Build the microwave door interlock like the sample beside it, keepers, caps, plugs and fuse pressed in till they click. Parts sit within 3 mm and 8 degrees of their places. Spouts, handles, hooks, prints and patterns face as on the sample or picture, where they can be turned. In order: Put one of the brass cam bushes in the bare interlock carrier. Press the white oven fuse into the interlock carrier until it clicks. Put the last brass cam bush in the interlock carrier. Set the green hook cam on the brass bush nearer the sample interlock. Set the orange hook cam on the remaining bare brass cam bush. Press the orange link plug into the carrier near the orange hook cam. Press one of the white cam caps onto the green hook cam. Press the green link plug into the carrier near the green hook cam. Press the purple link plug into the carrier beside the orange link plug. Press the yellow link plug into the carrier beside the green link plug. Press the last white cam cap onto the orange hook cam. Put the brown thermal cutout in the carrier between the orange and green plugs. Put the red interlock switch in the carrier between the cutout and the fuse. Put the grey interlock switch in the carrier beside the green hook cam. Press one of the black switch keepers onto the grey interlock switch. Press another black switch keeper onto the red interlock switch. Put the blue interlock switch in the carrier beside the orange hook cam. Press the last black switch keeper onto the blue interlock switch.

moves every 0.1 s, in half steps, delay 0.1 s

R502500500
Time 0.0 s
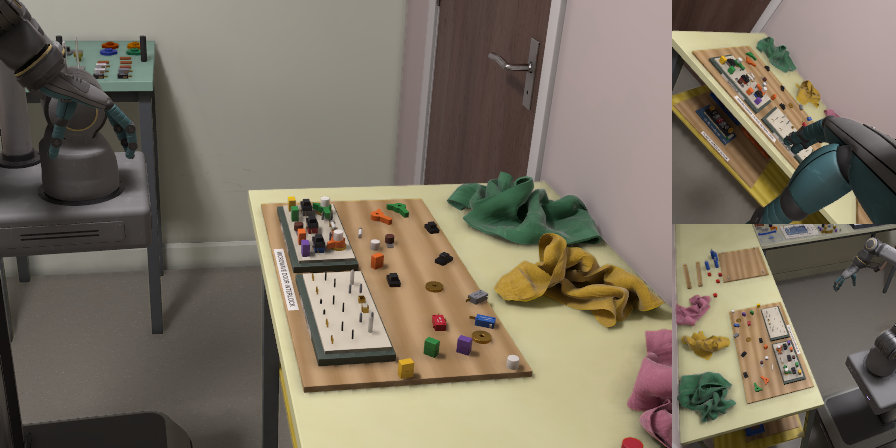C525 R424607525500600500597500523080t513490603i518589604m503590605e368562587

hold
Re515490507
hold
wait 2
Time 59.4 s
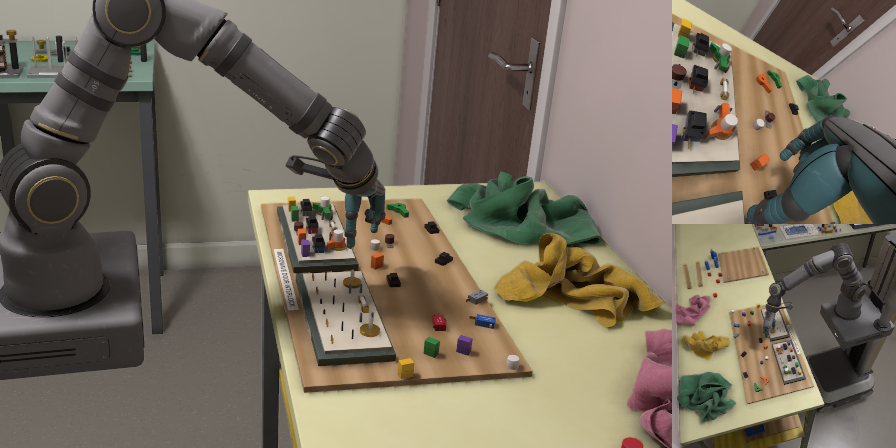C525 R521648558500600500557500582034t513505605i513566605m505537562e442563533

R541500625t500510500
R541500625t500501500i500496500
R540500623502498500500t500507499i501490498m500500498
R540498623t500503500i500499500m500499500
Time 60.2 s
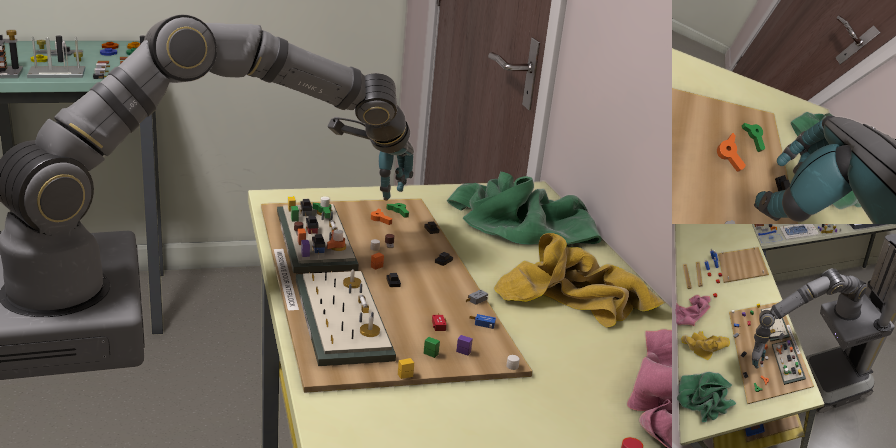C525 R536648603499600500556501583020t513516604i513561605m505537562e454585552

R529540586
R520548554
R511546531
R505530512
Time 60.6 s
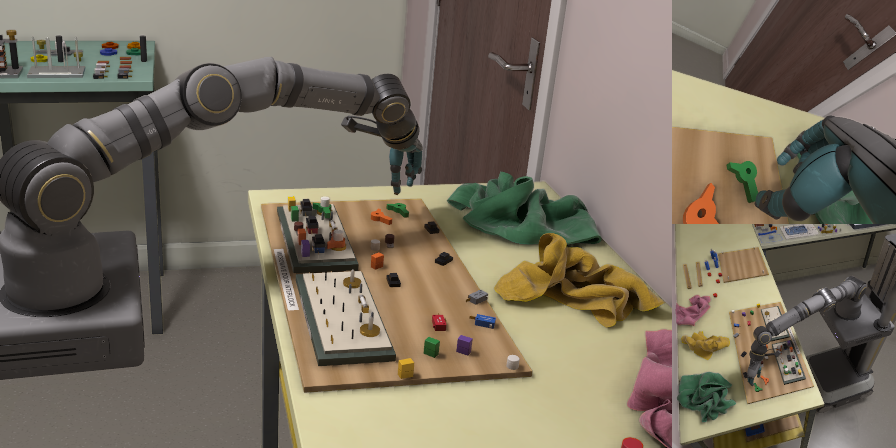C525 R540655617499600500556501583020t513516604i513562605m505537562e460601556

hold
hold
R502498496500498500500
hold
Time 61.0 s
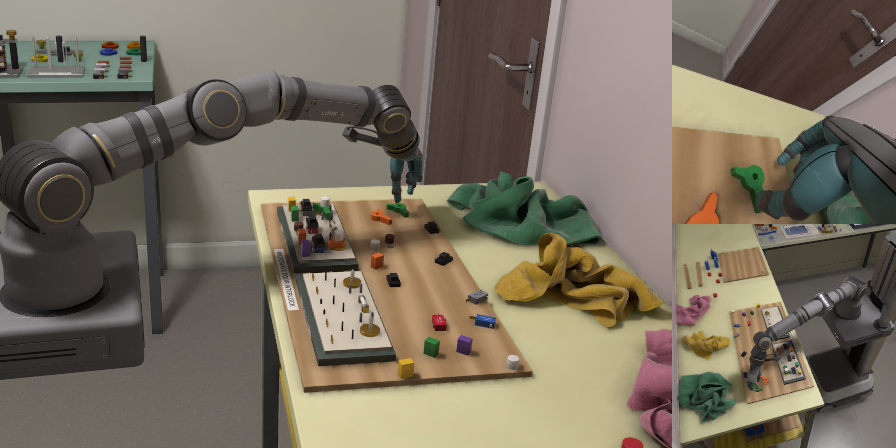C525 R540658618500600500556500583020t513516604i513562605m505537562e460603556

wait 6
R500498498
hold
hold
R492512505500498500500
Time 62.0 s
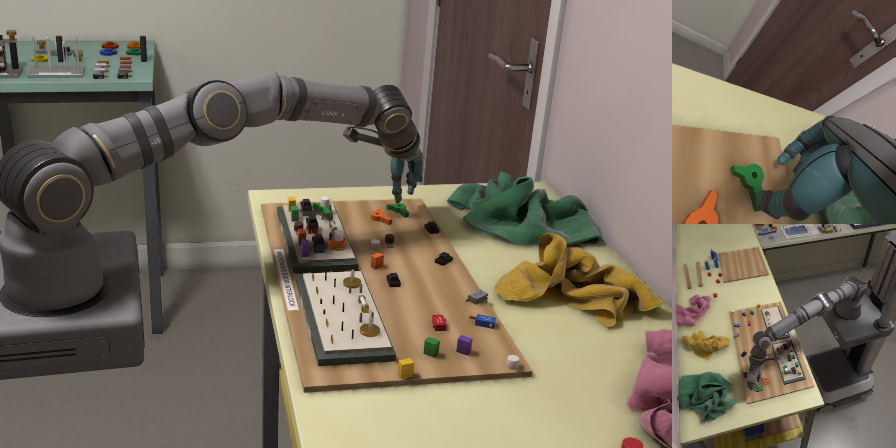C525 R540658618500600500556500583020t513516604i513562605m505537562e461603556

R487524509500496500500
R487528509
R494524505
R498520500
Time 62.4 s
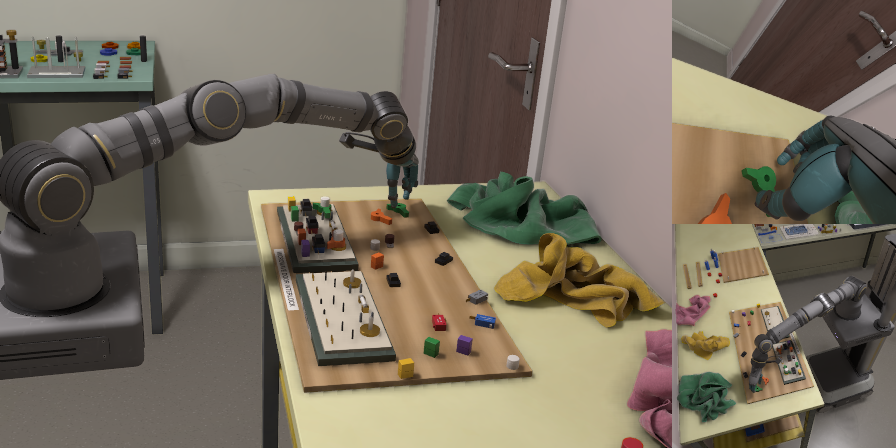C525 R539662620500600500554500584020t513516604i513562605m505537562e460604557

R500516498
R500510498
hold
hold
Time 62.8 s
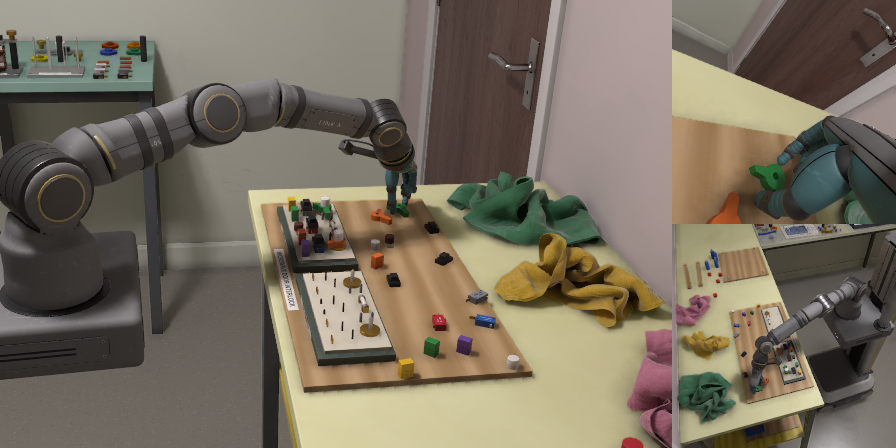C525 R539665620500600500554500584020t513516604i513562605m505537562e460605557

hold
Rt500503500i500498500
Rt500505500i500496500
hold
Rt500504500i500496500
Rt500504500i500496500
Rt500504500i500496500
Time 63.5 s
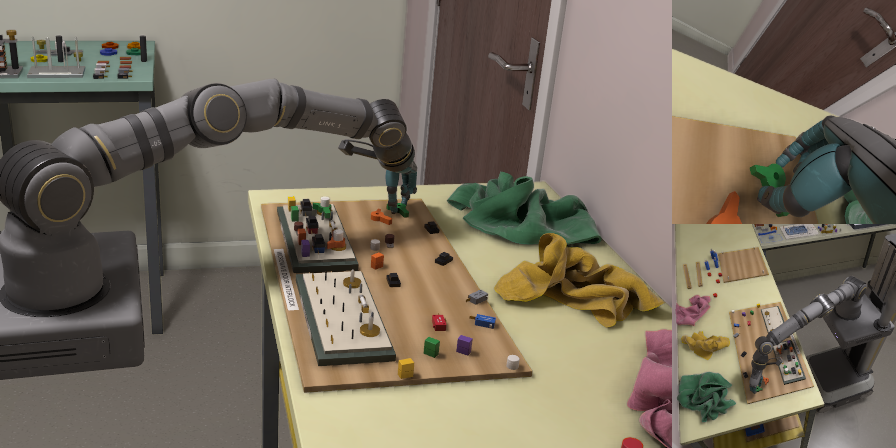C525 R539665620500600500554500584011t513522604i513557605m505536562e460605557

Rt500502500i500498500
Rt500503499i500497499
Rt500507498i500493498m500500498
Rt500510497i501490497m500500497
hold
Rt501510497i502490497m500500497
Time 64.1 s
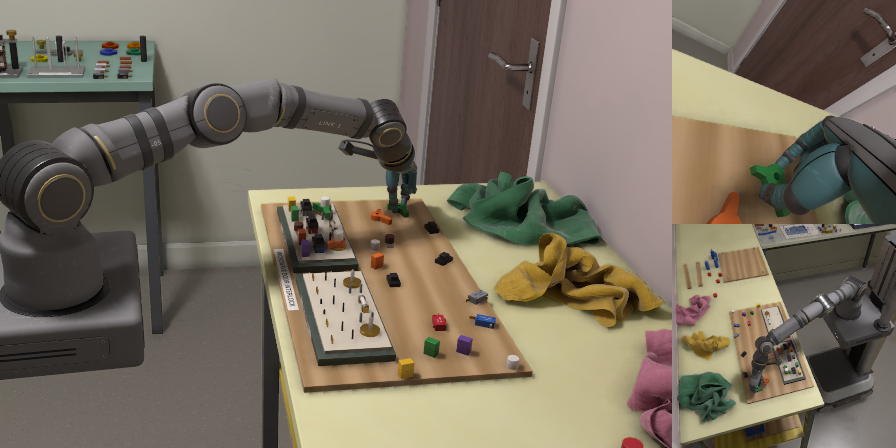C525 R539665620500600500554500584009t513524604i513555605m505537560e460605557

hold
Rm500500497
hold
hold
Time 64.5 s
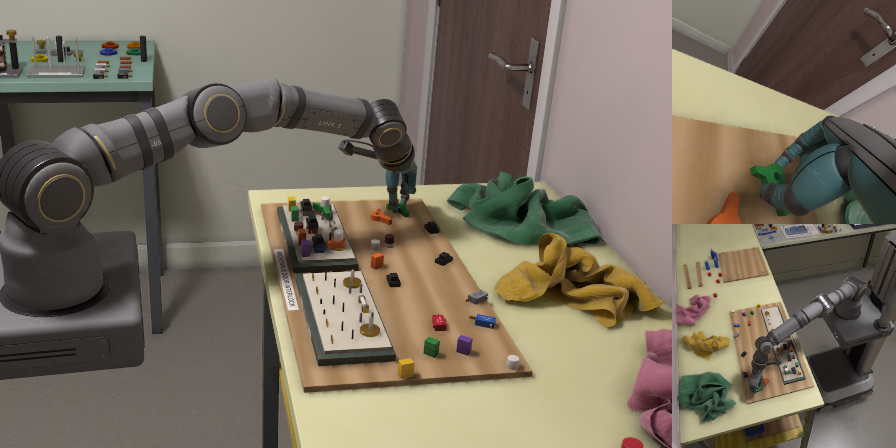C525 R539665620500600500554500584009t513524604i514555605m505537557e460605557

R500494498m500500498
R500488498
R500472498
R500456496m500500498
R496436480500502500500e482452502
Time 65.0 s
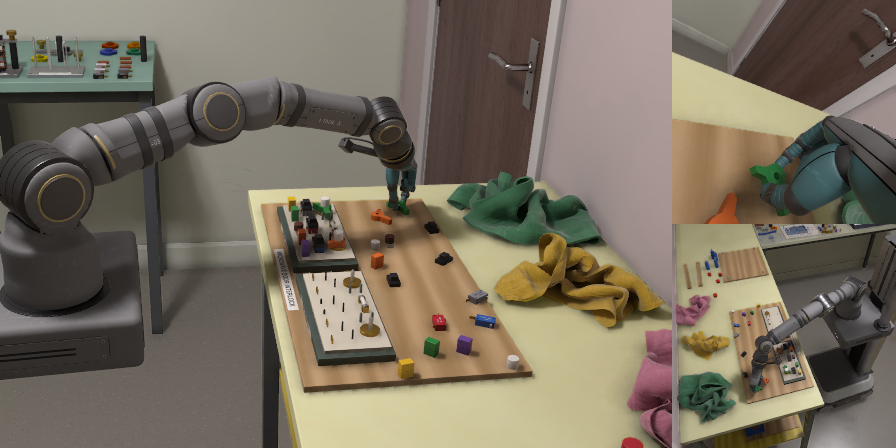C525 R538662620500600500554500584009t513524604i514555605m505537555e460603557

R490424461500504500500
R481430428500508500500m500501499
R472448400500508500500
R464472383500508500500
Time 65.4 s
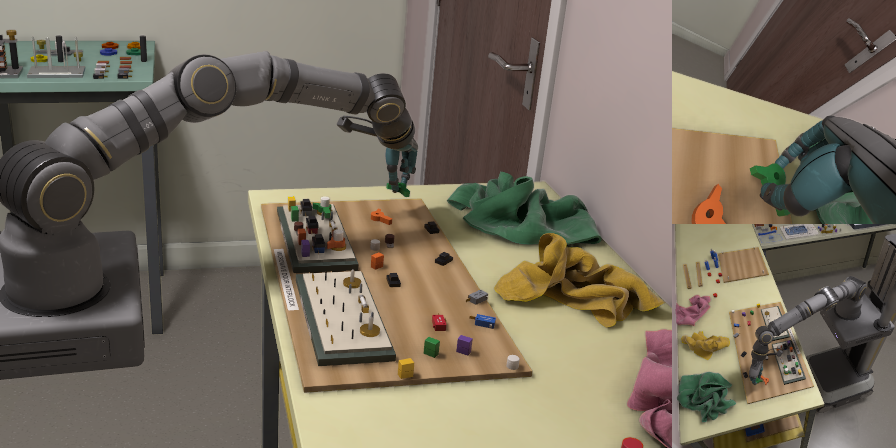C525 R537650612500600500557500582009t513524604i514555605m505537553e453586555

R462486377500508500500
R461496375500508500500
R463500375498508502500
R463500373498508502500
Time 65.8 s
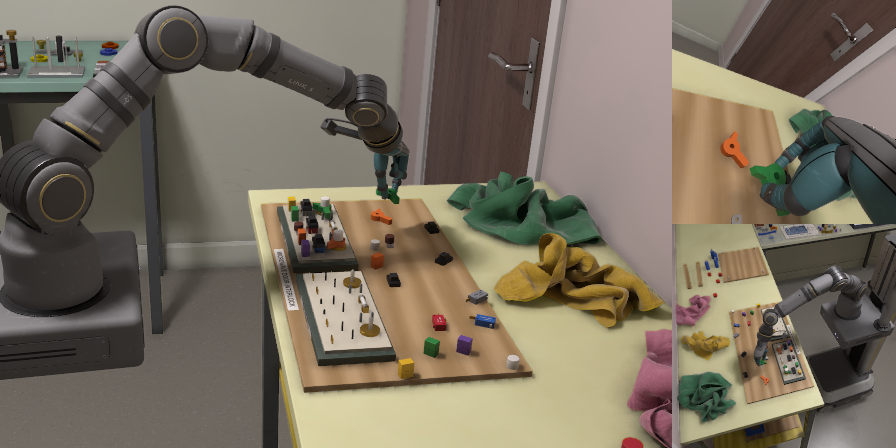C525 R530647590501600501561499579010t513524604i514555605m505538553e446570545

R463500375498508502500e467452449
R463500373500508500500e467458449
R465502375500508500500
R465502375498508500500
